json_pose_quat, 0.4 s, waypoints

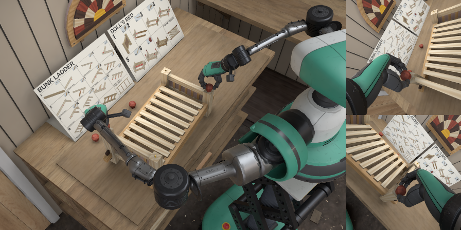R 445 9 212, 0 1 -100, 84 54 0, 25, tips 15 25 124, 24 65 125, 6 64 125, -10 43 56, -22 42 50. L 519 476 276, 0 1 -100, -89 46 0, 25, tips 16 -25 124, 23 -65 125, 5 -64 125, -10 -43 56, -22 -42 51. Base. Camera -173 722 1320, 44 -37 -82, -64 -77 0
{"right": {"position": [0.445, 0.009, 0.212], "rotation": [0.005, -0.481, -0.877, -0.004], "gripper": 0.025, "thumb": [0.015, 0.025, 0.124], "index": [0.024, 0.065, 0.125], "middle": [0.006, 0.064, 0.125], "ring": [-0.010, 0.043, 0.056], "little": [-0.022, 0.042, 0.050]}, "left": {"position": [0.519, 0.476, 0.276], "rotation": [0.004, -0.521, 0.853, 0.002], "gripper": 0.025, "thumb": [0.016, -0.025, 0.124], "index": [0.023, -0.065, 0.125], "middle": [0.005, -0.064, 0.125], "ring": [-0.010, -0.043, 0.056], "little": [-0.022, -0.042, 0.051]}, "base": [0.000, 0.000, 0.000]}

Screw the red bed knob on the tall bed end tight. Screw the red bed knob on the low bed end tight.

{"right": {"position": [0.448, 0.009, 0.208], "rotation": [0.003, -0.762, -0.647, 0.000], "gripper": 0.010, "thumb": [0.018, 0.051, 0.115], "index": [0.022, 0.053, 0.121], "middle": [0.006, 0.051, 0.120], "ring": [-0.010, 0.043, 0.055], "little": [-0.021, 0.041, 0.051]}, "left": {"position": [0.519, 0.476, 0.273], "rotation": [0.002, -0.184, 0.983, 0.000], "gripper": 0.010, "thumb": [0.017, -0.050, 0.116], "index": [0.021, -0.050, 0.120], "middle": [0.006, -0.051, 0.120], "ring": [-0.010, -0.042, 0.056], "little": [-0.021, -0.041, 0.051]}}
